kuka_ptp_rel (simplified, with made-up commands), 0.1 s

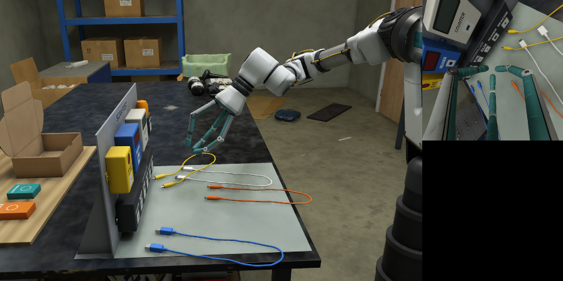R joints 57 53 -72 134 32 -77 -117, 593 -118 152, 62 18 -77, -74 -21 -64, 17, tips 0 -18 199, 11 7 200, -11 7 200. Torso joints 348. Camera 453 831 541, 9 -93 -36, -100 -9 -2

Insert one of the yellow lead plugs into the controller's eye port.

PTP_REL {A1 -1.36, A2 2.77, A3 -0.25, A4 -2.62, A5 1.47, A6 7.76, A7 -5.53}
